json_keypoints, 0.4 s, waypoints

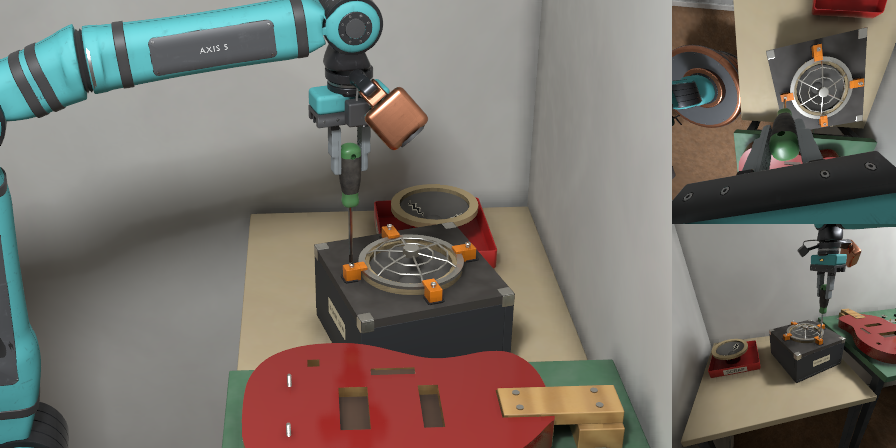R 553 -231 1101, -1 0 -100, 95 -30 -1, 31. Base. Camera -357 -1456 1814, 52 72 -47, 81 -59 -2
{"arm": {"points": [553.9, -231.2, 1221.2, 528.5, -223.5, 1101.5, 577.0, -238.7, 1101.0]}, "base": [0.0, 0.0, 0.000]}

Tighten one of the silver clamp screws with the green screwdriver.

{"arm": {"points": [554.3, -233.3, 1221.7, 538.6, -248.1, 1101.7, 568.8, -218.3, 1101.6]}, "base": [0.1, 0.1, 0.000]}
